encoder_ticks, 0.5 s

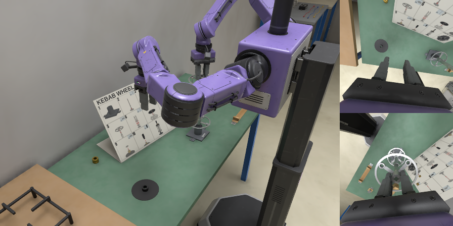R joints 133 14 64 119 -36 -73 148, 332 9 323, 0 0 -100, 65 76 0, 25. L joints 150 84 38 129 -45 -113 -100, 381 330 328, 0 1 -100, 0 -100 -1, 40. Torso joints 814. Base. Camera -180 1020 865, 47 -69 -55, -83 -56 0
3556,2212,2779,3407,1636,1216,3728,25,3753,3006,2475,3517,1538,762,907,40,814,0,0,2048

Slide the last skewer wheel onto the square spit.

3545,2201,2764,3410,1609,1241,3728,0,3753,3006,2475,3517,1538,762,907,40,814,0,0,2048
